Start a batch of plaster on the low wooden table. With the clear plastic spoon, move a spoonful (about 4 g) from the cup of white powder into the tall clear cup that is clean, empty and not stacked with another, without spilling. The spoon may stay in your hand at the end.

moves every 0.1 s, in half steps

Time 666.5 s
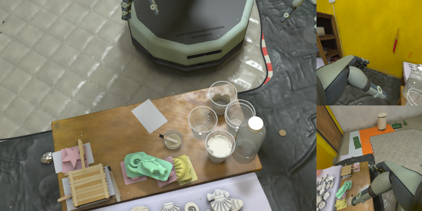C564 R479727427508561421412542523081t513490603i518589604m503590605r489590602e484627462 L591752435469563429413510547081t513510603i518411604m503411605r489410602e613661473

R498502503 L496500502
R500508503 L496506505
R498520503e508524493 L493516505e486516492
R493536505e507540495 L491532505e488534493
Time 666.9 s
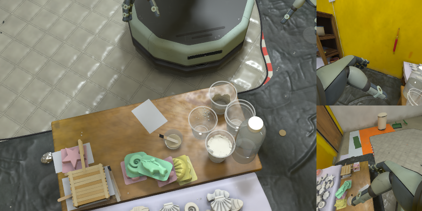C564 R479729426508561421412542523081t513490603i518589604m503590605r489590602e484628461 L592755435469563429412510547081t513510603i518411604m503411605r489410602e613663473

R495550506e508554493 L492548504e481546488
R496554505e511560489 L492554501e475548483
R499552502e510556490 L493552499e477546484
R497548500e508552493 L493546499e480542490
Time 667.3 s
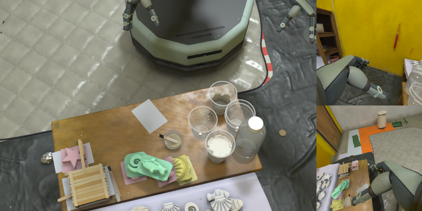C564 R479740427508561421412542523081t513490603i518589604m503590605r489590602e485638460 L592765435469563429412510547081t513510603i518411604m503411605r489410602e613673473

R499546502e507550495 L494544501e482540491
R499544502e507550495 L496544502e482540491
R500540503e502546497 L497540500e487536495
R500530503e495538503 L497528500e494528501
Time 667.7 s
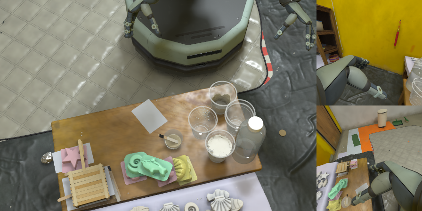C564 R479748427508561421412542523081t513490603i518589604m503590605r489590602e485647460 L592774435469563429412510547081t513510603i518411604m503411605r489410602e612682472

Re496522502 Le494512501
hold
hold
hold
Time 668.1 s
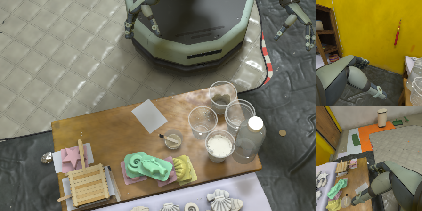C564 R479749427508561421412542523081t513490603i518589604m503590605r489590602e483649462 L592775435469563429412510547081t513510603i518411604m503411605r489410602e613683474

hold
hold
Rr500498500
Ri501500500m501500500r500479500
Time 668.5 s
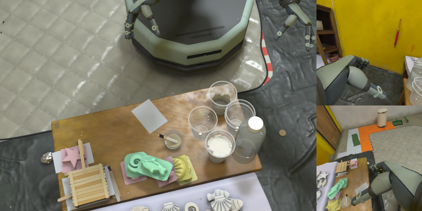C564 R479749427508561421412542523081t513490603i518589604m503590605r489588602e484649462 L592775435469563429412510547081t513510603i518411604m503411605r489410602e613684474

Ri502500500r501454487
Rm502500500r502450465
Rr502468455
Rr501490469
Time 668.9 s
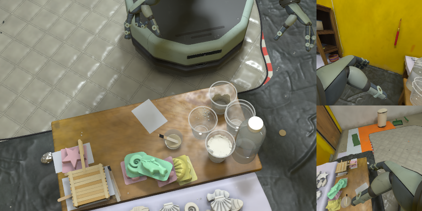C564 R479749427508561421412542523081t513490603i520589604m505590605r491534564e484649462 L592775435469563429412510547081t513510603i518411604m503411605r489410602e613684474

Rr501499486
Rr500500495
R500506497500498500500t500502501i500495501m500498500
R508516481498490499500t500505501i500492501m500494500
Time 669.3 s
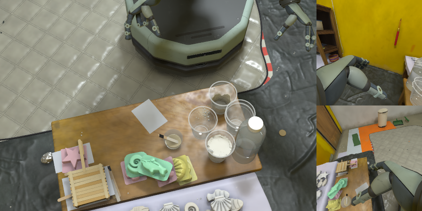C564 R479749426509561421412542522081t513490604i520586605m505589605r491534555e484649461 L592775435469563429412510547081t513510603i518411604m503411605r489410602e613684474

R517528462497480500500t500508501i500490501m500491500
R524542443497470500500t500510501i500490500m500490500
R530550429497464500500t500511500i500490500m500490500
R531552425497462500500t500511500i500489500m500489500
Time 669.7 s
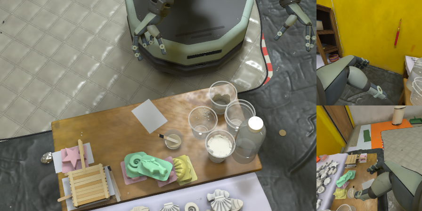C564 R486758413526560424409542501059t513503605i520573605m505576605r491534555e483657455 L592775435469563429412510547081t513510603i518411604m503411605r489410602e613684474

R534550425497462500500t500511500i500496500m500489500
R534550425497460500500t500505500i500496500m500495500
R534550425497460500500t500504500i500497500m500495500
R532550423497460500500t500501500i500499500m500499500
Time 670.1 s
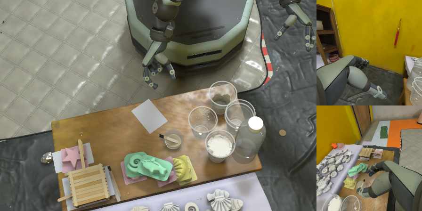C564 R493769397546559433412541476044t513510605i520567606m505568605r491534555e477666447 L592775435469563429412510547081t513510603i518411604m503411605r489410602e613683474

R535550423496462499500t500510499i500495499m500494499r500500499
R535550423496460499500t500501500i500499500m500499500r500499500
R538552423497460500500t500504500i500497500m500497500
R540554420497460500500t500498500i500501500m500501500r500500501
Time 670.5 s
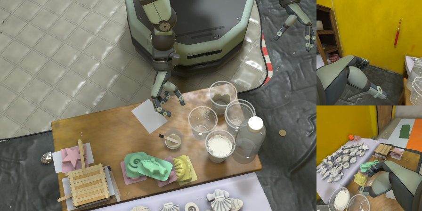C564 R501780381562558447422539452037t513515605i520565605m505565605r491533555e472676442 L592775435469563429412510547081t513510603i518411604m503411605r489410602e613683474

R546558422497462500500m500501500
R553564432497470500500t500498500
R558564446500480500500
R550554465501490498500
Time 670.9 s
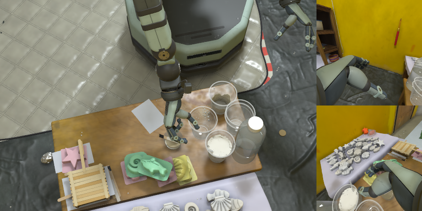C564 R512793367570558459432538438040t513513604i520566605m505566605r491534556e477693438 L592775435469563429412510547081t513510603i518411604m503411605r489410602e613683474

R535536482
R517518495
hold
R499502504
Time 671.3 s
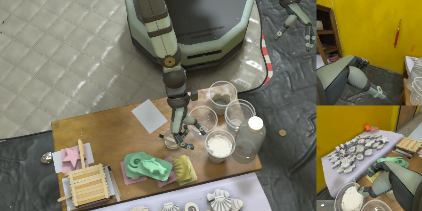C564 R516796365571558459432539438040t513513604i520566605m505566605r491534556e480700438 L592775435469563429412510547081t513510603i518411604m503411605r489410602e613683473

hold
R500502503497500498500t500502500i500498500m500498500
R507506498487506490500t500505500i500495500m500495500
R515514494479512481500t500505500
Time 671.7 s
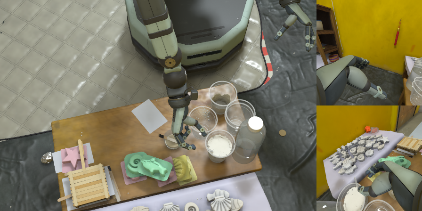C564 R517797364572552454432538437034t513516605i520563605m505563605r491534556e480702438 L592775435469563429412510547081t513510603i518411604m503411605r489410602e613683473

R522518492476514476500t500505500i500496500m500495500
R524516489476514476500t500504500i500496500m500495500
R524514489474514477500t500504500i500496500m500495500
R520512490476514479500t500504500i500496500m500495500
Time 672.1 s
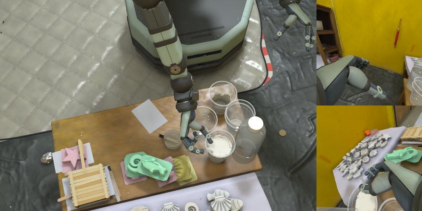C564 R522800361573530439432538437024t513521605i520558605m505557605r491534556e482715440 L592775435469563429412510547081t513510603i518411604m503411605r489410602e613683474

R514510495482510484500t500504500i500496500m500495500
R508504496489506491500t500505500i500496500m500495500
R503500500495502496500i500496500m500495500
Rt500505500i500496500m500495500
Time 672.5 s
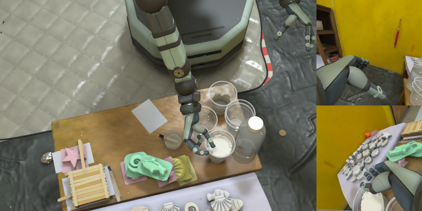C564 R524801359573521435432538437014t513525605i520553605m505551605r491534556e484722442 L592775435469563429412510547081t513510603i518411604m503411605r489410602e613683474

Rt500505500i500496500m500495500
Rt500505500i500496500m500495500
Rt500505500i500495500m500495500
Rt500505500i500495500m500495500
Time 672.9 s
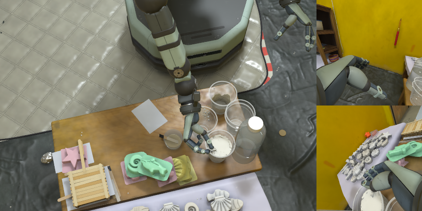C564 R524801359573522435432538437003t513531605i520548605m505545606r491534556e484722442 L592775435469563429412510547081t513510603i518411604m503411605r489410602e613683474

Rt499505500i500495500
Rt499500500i500495500m500500499
Rt500505498i500499499m500497498r500500499
Rt501511496i499497498m499494497r500500498
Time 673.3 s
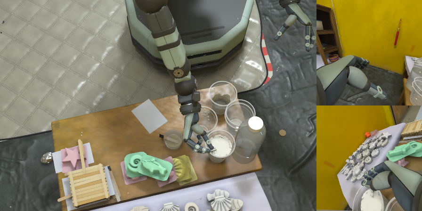C564 R524801359573522435432538437000t513532605i520544605m506544605r491534555e484722442 L592775435469563429412510547081t513510603i518411604m503411605r489410602e613683474

Rt502516493i499496497m499492496r500500497
Rt502515494
Ri499495498r500500498
Rr500500498
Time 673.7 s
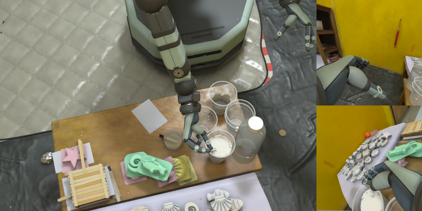C564 R524801359573522435432538437000t513534604i520544605m505544605r491534552e484722442 L592775435469563429412510547081t513510603i518411604m503411605r489410602e613683474

Rr500500498
hold
Rr500500498
R499492504500502500500
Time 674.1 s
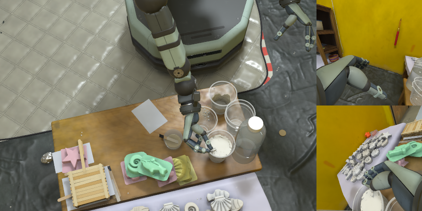C564 R524801359572522435432538437000t513534604i520544605m505544605r491534550e484722442 L592775435469563429412510547081t513510603i518411604m503411605r489410602e613683474

R498480503500506503500
R494464501501510506500r500501498
R491450498501514506500e517476498
R491444498502514504500
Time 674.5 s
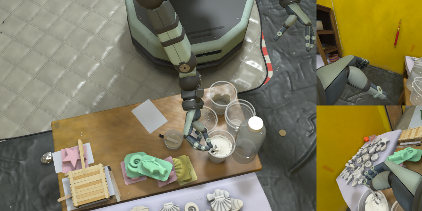C564 R523793359566525429426536443000t513534604i520544605m505544605r491535548e484716440 L592775435469563429412510547081t513510603i518411604m503411605r489410602e613683473

R494446501500510503500
R493452502m499492496r500501499
R493454502500504500500
R495458503502504497500
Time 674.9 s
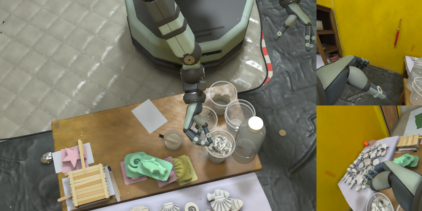C564 R523783358563525427424536447000t513534604i520544605m504543605r491536547e483706439 L592775435469563429412510547081t513510603i518411604m503411605r489410602e613683473

R493462502505504494500
R489478501510504485500
R482498496514504476500
R478514496519504469500
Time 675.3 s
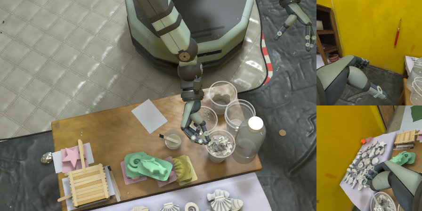C564 R520780357564523427428550453000t513534604i520544605m504543605r491536547e478701438 L592775435469563429412510547081t513510603i518411604m503411605r489410602e613683473

R477522494520502468500
R478524496519502466500
R478524496519502466500
R478524496520502468500
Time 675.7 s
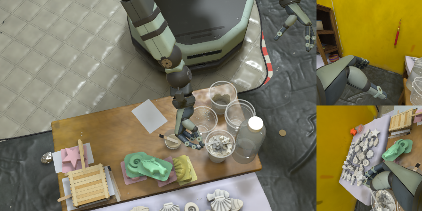C564 R517785356567518428441572463000t513534604i520544605m504543605r491536547e470704438 L592775435469563429412510547081t513510603i518411604m503411605r489410602e613683473

R478524496520502468500
R478522496519504466500
R477524497519504466500
R477524497520502468500
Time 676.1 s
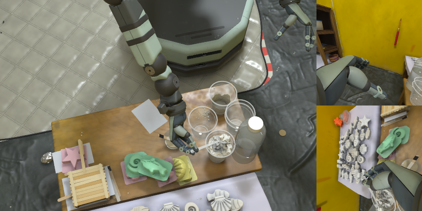C564 R512790354569512428460589476000t513534604i520544605m504543605r491536547e463709438 L592775435469563429412510547081t513510603i518411604m503411605r489410602e613683473

R478522496520502468500
R481520498518502471500
R484516500513502477500
R489508501508500486500
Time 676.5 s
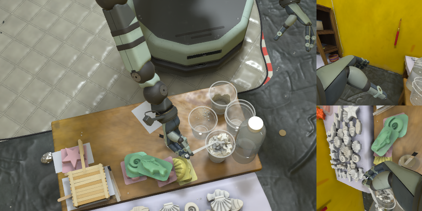C564 R509794353569507428477597488000t513534604i520544605m504543605r491536547e459716440 L592775435469563429412510547081t513510603i518411604m503411605r489410602e612683473

R495502503
hold
hold
Rt501513495i498494497
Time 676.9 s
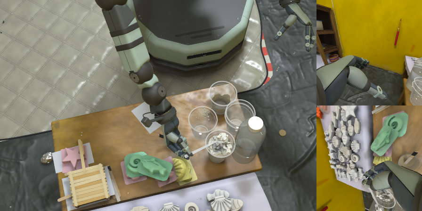C564 R509794353569507428479597489000t513534604i520544605m504543605r491536547e459717440 L592775435469563429412510547081t513510603i518411604m503411605r489410602e612683473

hold
hold
hold
hold
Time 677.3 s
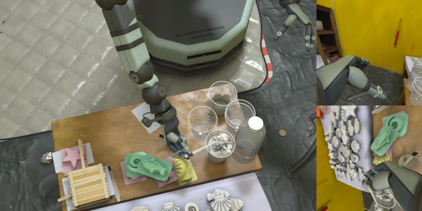C564 R509794353569507428478597489000t513534604i519544604m504543605r491536547e459717440 L592775435469563429412510547081t513510603i518411604m503411605r489410602e612683473

hold
hold
R501494506496500505500
R504490508492502514500
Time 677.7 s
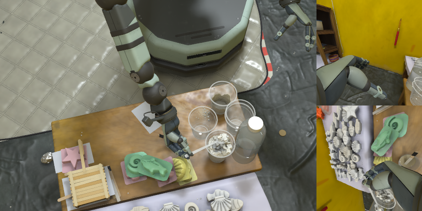C564 R509793353569508428476596487000t513534604i519544604m504543605r491536547e459716440 L592775435469563429412510547081t513510603i518411604m503411605r489410602e612683473

R510486510487500523500
R513482513485500529500
R515480514484500530500
R515480514483500532500
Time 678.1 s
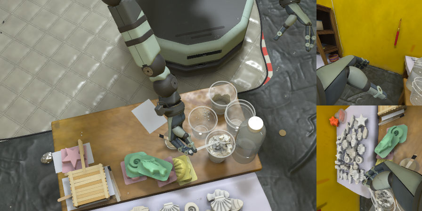C564 R512790355567514427457587477000t513534604i519544604m504543605r491536547e462710438 L592775435469563429412510547081t513510603i518411604m503411605r489410602e612683473

R516480512483500532500
R514480511483500532500
R514480511484500533500
R513480513483500532500
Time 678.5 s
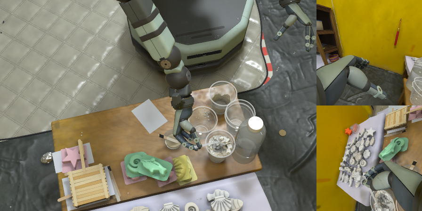C564 R516786356563520425438571467000t513534604i519544604m504543605r491536547e469705438 L592775435469563429412510547081t513510603i518411604m503411605r489410602e613683473

R515480514483502532500
R515480514483502532500e563510504
R516480512484500530500e562512505
R514482511483500532500t500513495i499494498
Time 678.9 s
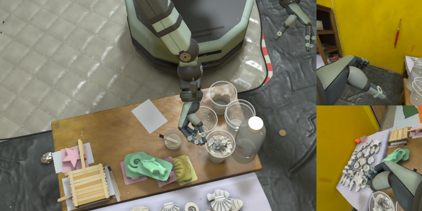C564 R519781358559524423424551459000t513534604i519544604m504543605r491536547e478702438 L592775435469563429412510547081t513510603i518411604m503411605r489410602e613683473

R514482511483500532500
R515484514484500530500 L496502502
R509484512487502526500
R505488509491502518500
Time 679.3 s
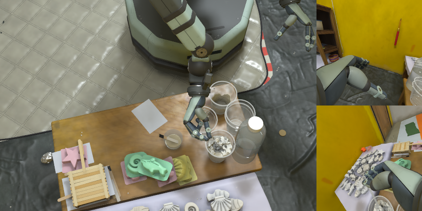C564 R522778360553528420416529454000t512534604i519545605m504543605r491536547e485703439 L592775435469563429412510547081t513510603i518411604m503411605r489410602e612683473

R502494507495500509500
hold
R493504499502500494500
R488510499507500485500
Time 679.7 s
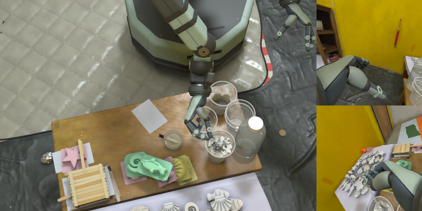C564 R522778360553527420416530454000t512534604i519545605m504543605r491536547e486704439 L592775435469563429412510547081t513510603i518411604m503411605r489410602e612683473

R481516495511500476500
R478520493516500470500
R478520493519500466500
R478522493520500465500
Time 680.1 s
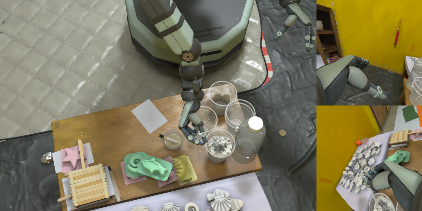C564 R519782358559524423425552459000t512534604i519545605m504543605r491536547e479703438 L592775435469563429412510547081t513510603i518411604m503411605r489410602e612683473

R478522493520498465500
R478522493517498465500
R478522493517498465500
R477522494519500466500
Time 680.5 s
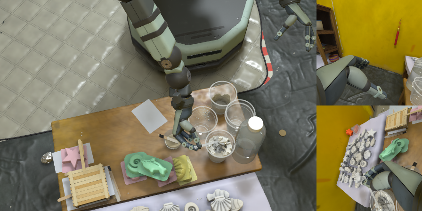C564 R515787356565519426441574468000t512534604i519545605m504543605r491536547e470705438 L592775435469563429412510547081t513510603i518411604m503411605r489410602e612683473

R477522494519500466500
R479522494519498466500
R478522493517498465500
R478520496516500467500
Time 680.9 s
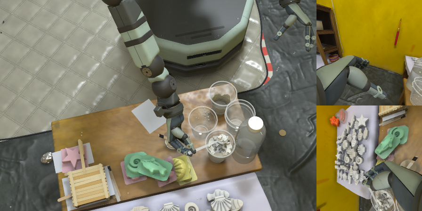C564 R511791354568512428462590479000t512534604i519545605m504543605r491536547e462710438 L592775435469563429412510547081t513510603i518411604m503411605r489410602e612683473

R481518498514500473500
R487512500510498480500
R490506503506498489500
hold
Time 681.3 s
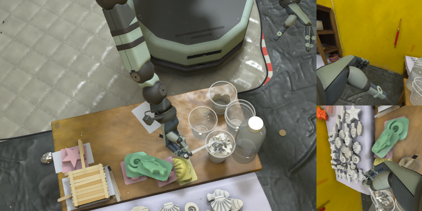C564 R508794353570508429473595485000t512534604i519545605m504543605r491536547e459715440 L592775435469563429412510547081t513510603i518411604m503411605r489410602e612683473

R499500504500500500500
R499500504
hold
hold
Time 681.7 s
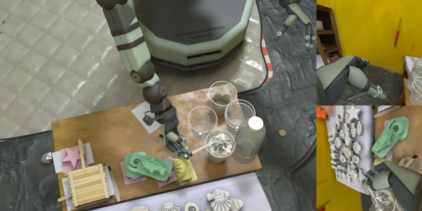C564 R509794353570508429473595485000t512534604i519545605m504543605r491536547e459716440 L592775435469563429412510547081t513510603i518411604m503411605r489410602e612683473

hold
R498498506
R502494507497500508500
R505488507492500514500
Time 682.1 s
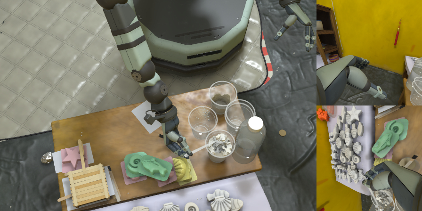C564 R509793353569510429470594484000t512534604i519545605m504543605r491536547e459715439 L592775435469563429412510547081t513510603i518411604m503411605r489410602e612683473

R511482509488500521500
R513478513485502529500
R516476512483502532500
R516476512483502532500
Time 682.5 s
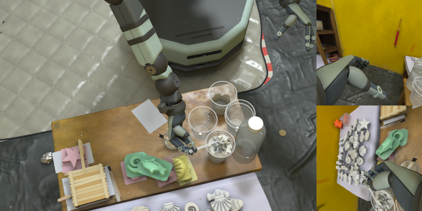C564 R512789355566515427452584474000t512534604i519545605m504543605r491536547e463709438 L592775435469563429412510547081t513510603i518411604m503411605r489410602e612683473

R516476512483502532500
R516476512483500532500
R516478512483500532500
R515478514481502531500
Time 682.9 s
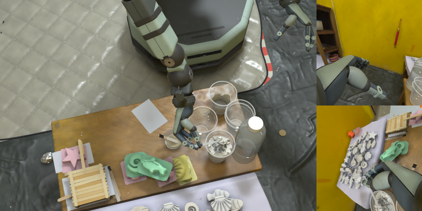C564 R516784356562521425434566464000t512534604i519545605m504543605r491536547e470704438 L592775435469563429412510547081t513510603i518411604m503411605r489410602e612683473

R516476512481502531500e563510504
R516476512483502532500e565512505
R516478512483502532500
R515478514483502532500
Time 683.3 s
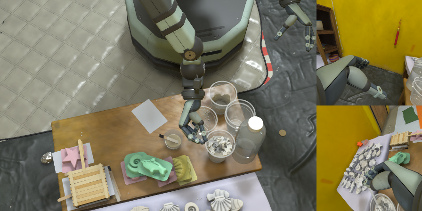C564 R519779358556524421421544457000t512534604i519545605m504543605r491536547e480702438 L592775435469563429412510547081t513510603i518411604m503411605r489410602e613684474

R516476512483502532500
R516478512483502532500
R511484511485500526500
R505488509489500517500
